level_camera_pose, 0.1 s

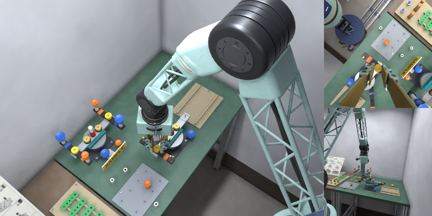R -37 1176 591, 0 100 0, -100 0 8, 27. Base. Camera 1312, -1 84 55, 100 1 0
R491794398500600500400500508027 B500500500

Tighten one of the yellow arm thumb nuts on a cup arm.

R491794398500600499410501543021
